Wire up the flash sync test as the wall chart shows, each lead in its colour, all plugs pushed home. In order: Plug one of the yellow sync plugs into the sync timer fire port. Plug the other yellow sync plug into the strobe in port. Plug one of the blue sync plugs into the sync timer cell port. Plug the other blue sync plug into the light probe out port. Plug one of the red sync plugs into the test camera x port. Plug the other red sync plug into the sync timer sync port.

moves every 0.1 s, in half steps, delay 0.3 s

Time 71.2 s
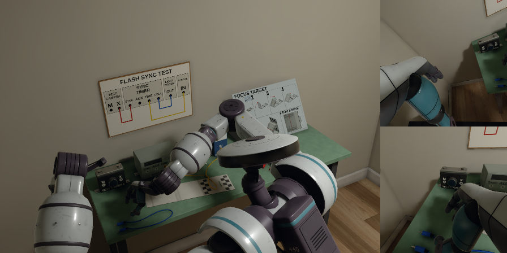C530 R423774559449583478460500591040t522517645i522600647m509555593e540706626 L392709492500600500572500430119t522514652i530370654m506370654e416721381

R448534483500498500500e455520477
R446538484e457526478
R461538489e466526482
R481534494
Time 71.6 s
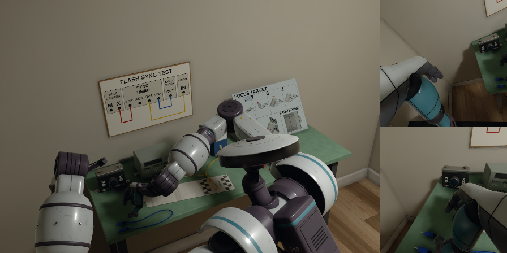C530 R420777558449583477460500591040t522517645i522600647m509555593e536707625 L393709492500600500572500430119t522514652i530370654m506370654e416721381

R494528498
R498522499
R500512500
hold
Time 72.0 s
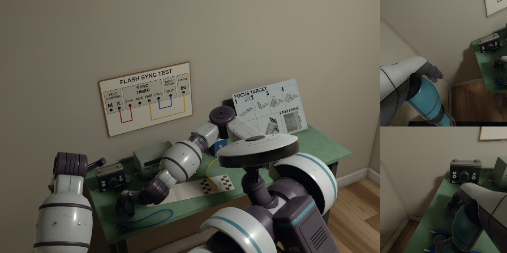C530 R411784555449583477459500591040t522517645i522600647m509555593e529712621 L392709492500600500572500430119t522514652i530370654m506370654e416721381

hold
R498510504t500502497i501498497
R497514507t501505491i502495491
R494516509t501508489i502492489
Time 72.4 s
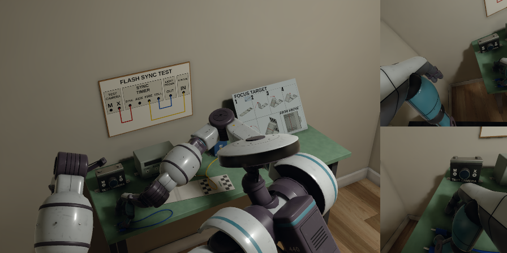C530 R411787555449583477459500591040t523517645i522600647m509555593e528714621 L392709492500600500572500430119t522514652i530370654m506370654e416721381

R494514509t500510492i502491493
R496510505t500510496i502491497
R496512505500500500500t500509499
Ri500495500
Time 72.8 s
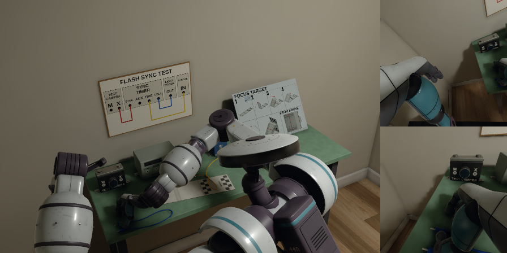C530 R410789556449583477459500591030t524523635i524592636m509555593e528716621 L392709492500600500572500430119t522514652i530370654m506370654e416721381

R498510499t499501500i500495500
Rt500502499i501494498m500499498
Rt500511496i502487495m500499496
Rt501518493i503483492
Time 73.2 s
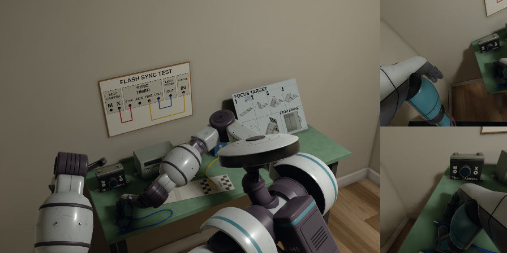C530 R410790557449583476458501591016t525533633i526584635m509555593e529717621 L392709492500600500572500430119t522514652i530370654m506370654e416721381

Rt501514495i502488495m500500496
Rt499493503i498510505m500500503
Rt499491504i498512506m500500503
Rt499489505i498512505
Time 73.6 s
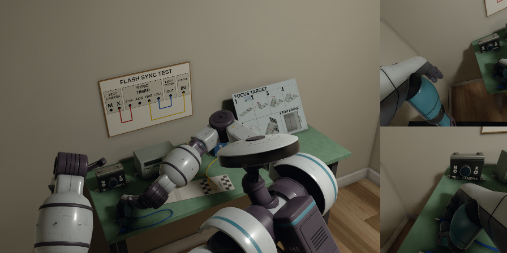C530 R410791557449583476459500591000t525543630i528571630m509554589e528717621 L392709492500600500572500430119t522514652i530370654m506370654e416721381

Rt499493503i499505502m500501502
hold
R500502500t498497501
hold
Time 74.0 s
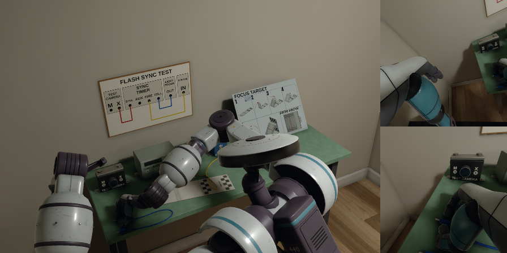C530 R410790557449583477459500591012t525536633i526582636m509554591e529717621 L392709492500600500572500430119t522514652i530370654m506370654e416721381

R500502500i500501500
hold
Rt498499501
Ri500498500
R502504501t498500500i500498499
R504508502
hold
R502508501503500499500t498500500
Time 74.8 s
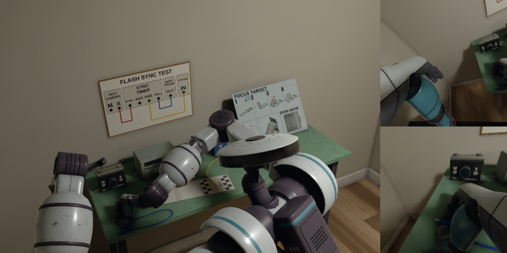C530 R410790557449583476459500591014t524534634i526582636m509555593e529716621 L392709492500600500572500430119t522514652i530370654m506370654e416721381

hold
Rt497500500
R501506503500500500500i500499500
R503506503t498504500i500496500
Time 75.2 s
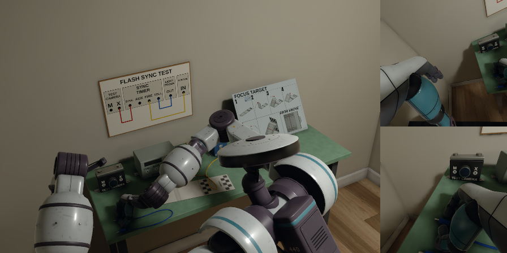C530 R410790557449583477459500591012t525535633i526581635m509555593e529717621 L392709492500600500572500430119t522514652i530370654m506370654e416721381

R507506505t499504500i501495500
Ri501495500
R503506503t498502500i500496500
Rt498502501i500496501
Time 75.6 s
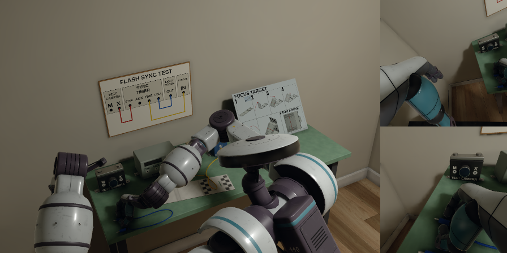C530 R410790557449583477459500591010t525536633i526578635m509555593e529717621 L392709492500600500572500430119t522514652i530370654m506370654e416721381

Rt498502501i500496501
Rt498503500i500495500
Rt498504500i501495500
Rt499505500i501495500
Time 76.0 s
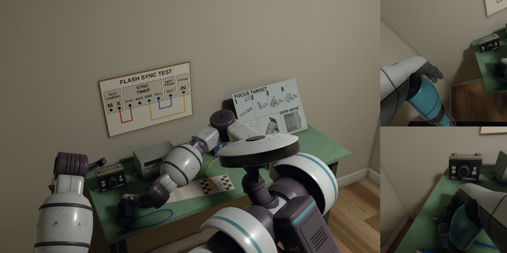C530 R411790558449583477459500591004t526539633i527573636m509555593e529717622 L392709492500600500572500430119t522514652i530370654m506370654e416721381

Rt499502499i501498498
Rt500509496i502491494m500499497
Rt500516492i503485490m500499496
Rt501518491i503484490m500499496
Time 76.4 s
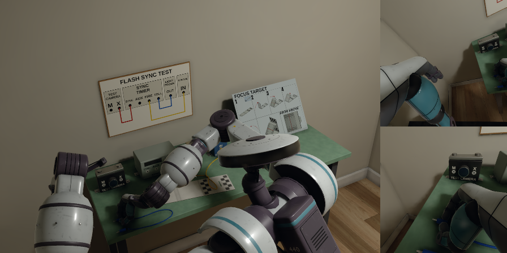C530 R411790558449583477459500591000t526541633i528569636m509555593e529717622 L392709492500600500572500430119t522514652i530370654m506370654e416721381

Rt501519491i503482490m500500496
R499500502i504482489m500500496
R499494502m500500496
R499478502500502500500m500500496
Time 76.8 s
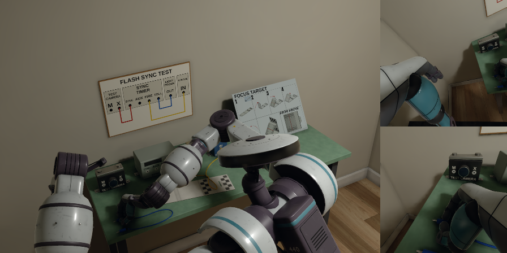C530 R411790558449583477459500591000t526543632i527568635m509554589e529717622 L392709492500600500572500430119t522514652i530370654m506370654e416721381

R503460503498504499500t501516492i503485490m500500496
R511444511496512498500t501512494i502489493m500500496
R520438519493522497500t501508496i501492495m500500496e508464501
R530444532491530494500t501509496i502491495m500501497e515466506
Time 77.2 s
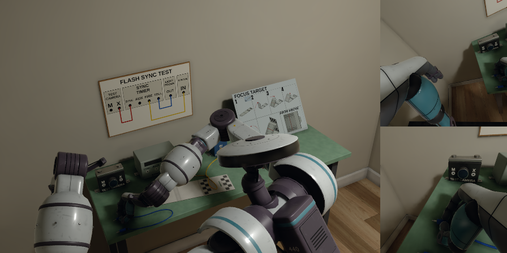C530 R411787558449583477460500591000t525543633i527567636m509554583e530716622 L392709492500600500572500430119t522514652i530370654m506370654e416721381

R539460542488534493500t502511495i503489494e523478512
R548478552487536495500t502513493i503487492m500502499e532490517
R555490557487538495500t502515492i502485490m500501500e536494519
R558498560486538497500t502517491i501484489
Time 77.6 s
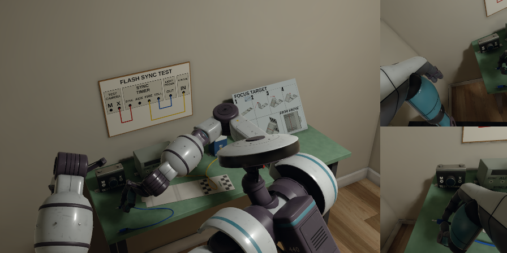C530 R416775563447583482476506597000t525543633i528568636m509555579e532709623 L392709492500600500572500430119t522514652i530370654m506370654e416721381

R557500562488538497500t503519490i503482488
R559504563488536497500
R557502562487536499500
R559502563487538499500
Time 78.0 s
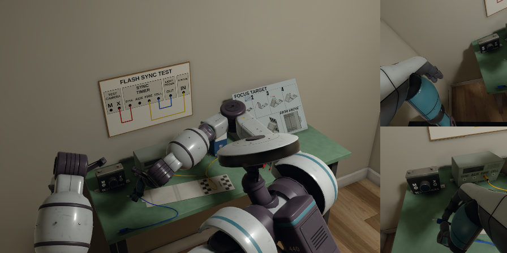C530 R428773575445582488503517598000t525543633i527567636m509556578e541708627 L392709492500600500572500430119t522514652i530370654m506370654e416720380

R559502561487538501500e554508522
R558502560487538501500e553508519
R558502560486538503500e557510519
R558500560488538504500e558506517
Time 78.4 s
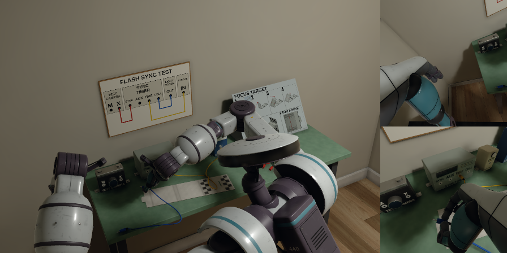C530 R440773589442581495529527592000t525543633i528567636m509556578e551711632 L392709492500600500572500430119t522514652i530370654m506370654e417721380

R559502561490536504500
R558500560489536506500
R559502561489538506500t503518491i503483489
R558502560489538506500t503516492i502485490
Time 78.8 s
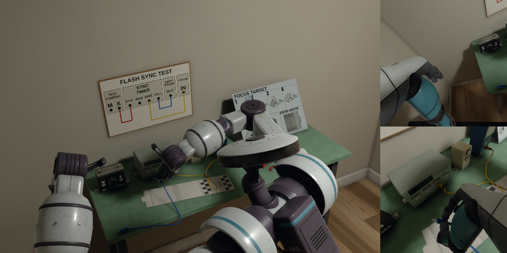C530 R453773602439579504552536577000t525543633i528567636m509556578e564713636 L392709492500600500572500430119t522514652i530370654m506370654e416721381

R556502559490536509500i503485490e562508508
R551512555492534510500t504518491i503483489e558510506
R542520550493532508500t504519490i503482488e548516504
R525530545495526507500e532518502
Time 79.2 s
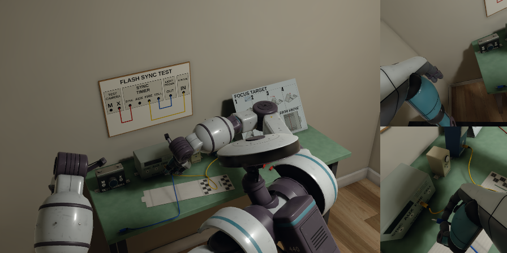C530 R465773615437576514568546557000t525543633i529568636m509556578e578716639 L392709492500600500572500430119t522514652i530370654m506370654e416721380

R508534540497516503500t503516492i503485490
R499530530500508500500t503513494i503488493m500500499
R494520519500502500500t502509496i501491495
R494508509t501508496
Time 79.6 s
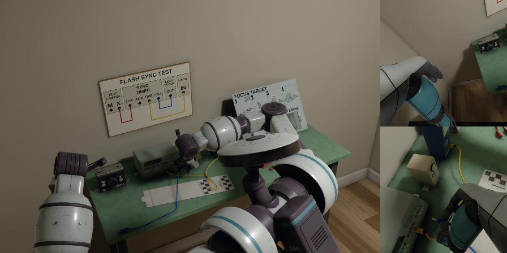C530 R473778626436573524575553540000t525543633i527568636m509556578e588719639 L392709492500600500572500430119t522514652i530370654m506370654e417720380

Ri499491494
Rt502508496i502492495m500500501
hold
hold
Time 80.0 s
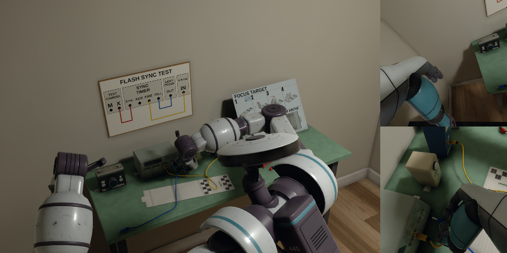C530 R472782629436573524576553538000t526543633i527568636m509556578e589721639 L392709492500600500572500430119t522514652i530370654m506370654e417720380

R499498502496498498500
R500498504493496497500
R501496507486490492500
R501494509479484489500
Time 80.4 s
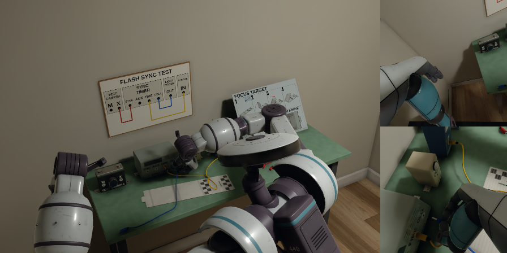C530 R472782629437573524576553538000t526543633i528568636m509556578e589721639 L392709492500600500572500430119t522514652i530370654m506370654e417720380

R498492510480486490500
R498496506487490495500
R499498502
R502500501498498499500
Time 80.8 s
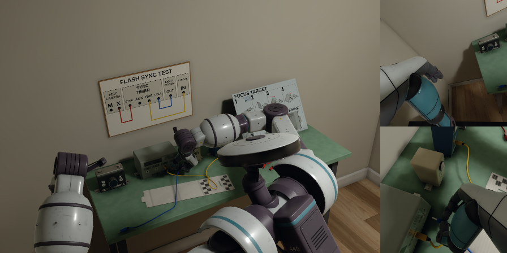C530 R472781630440579510576553538000t526543633i528568636m509556578e591721639 L392709492500600500572500430119t522514652i530370654m506370654e417720380

hold
R500500500
hold
R498500506496500498500
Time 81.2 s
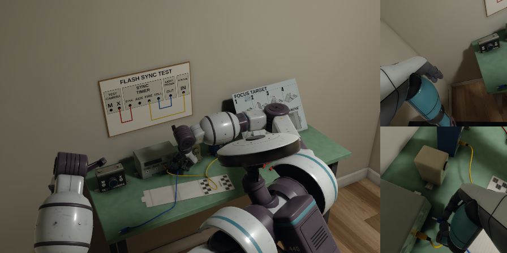C530 R472781631441580505575553539000t526543633i528568636m509556578e591720639 L392709492500600500572500430119t522514652i530370654m506370654e417720380

R495502513495502496500
R492502514495502496500
R494500510
R496500509
R497500507
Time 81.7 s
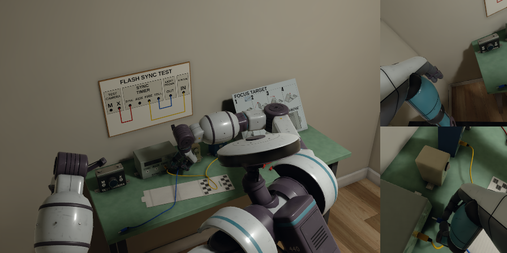C530 R472781632442581504576553537000t526543633i528568636m509556578e591720639 L392709492500600500572500430119t522514652i530370654m506370654e417720380

R497500507
R494500509
R494500509
R498500506
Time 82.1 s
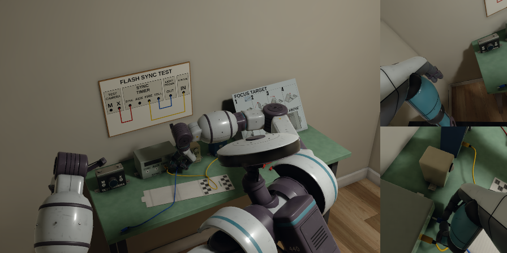C530 R471781634443582503577553536000t526543633i528568636m509556578e590720639 L392709492500600500572500430119t522514652i530370654m506370654e417720380

R498498504
Rt502510496i502490494
R499500502t502512495i502488493
Rt502514493i502486491
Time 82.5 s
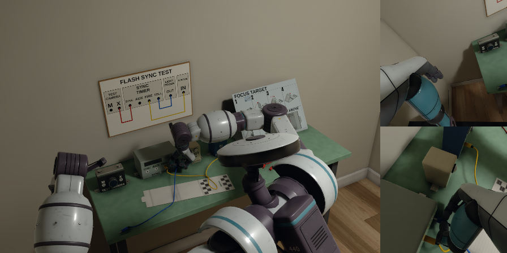C530 R470781635443582503577553536000t526543633i528568636m509556578e589720639 L392709492500600500572500430119t522514652i530370654m506370654e417720380

Rt503516492i503485490
R499500502t503519490i503482488
R498500506
R496502509
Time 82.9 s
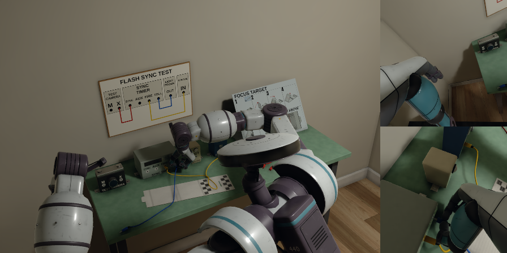C530 R470781636443582503577553536000t526543633i528568636m509556578e589721639 L392709492500600500572500430119t522514652i530370654m506370654e417720380

R495502511
R495502513
R497502514
R496502516
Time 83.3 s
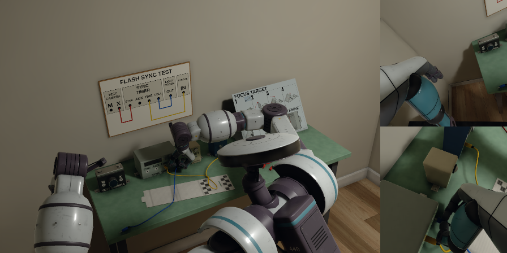C530 R469781636442582503577553537000t526543633i527568636m509556578e589721639 L392709492500600500572500430119t522514652i530370654m506370654e417720380

R494502515
R493502517
R494502515
hold
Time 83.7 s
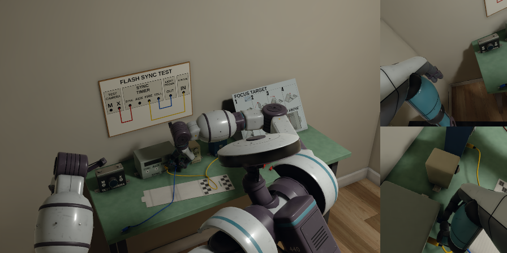C530 R469781637442582503577553537000t525543633i527568636m509556578e589721639 L393709492500600500572500430119t522514652i530370654m506370654e417720380

R499502508
R501502503
hold
hold
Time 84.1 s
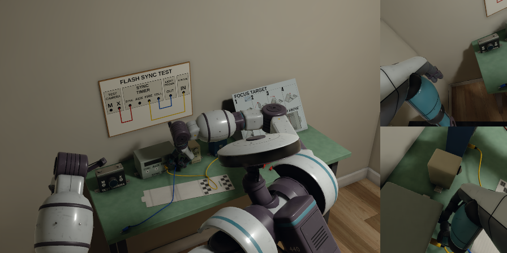C530 R468781638442582503577553537000t524544633i527568636m509556578e588721639 L392709492500600500572500430119t522514652i530370654m506370654e417720380

hold
R502500501t504515493i503486491
Rt502506498i501494497
R503502499t499500500i501500500
R503500499t500499500i500501500
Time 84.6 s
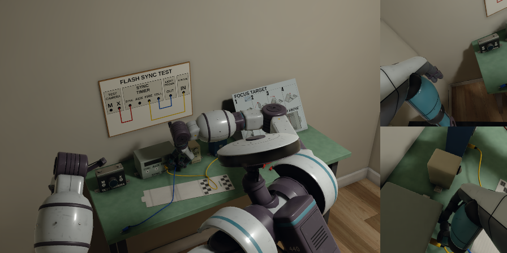C530 R468781638442582503577553537000t525543633i527568636m509556578e589721639 L392709492500600500572500430119t522514652i530370654m506370654e417720380

R506494500
R512484498t500499500i500501500e514486502
R522476488t500497499i500503500
R529472477t500494500i499508500m500499504
R529476471i499509500m500500507
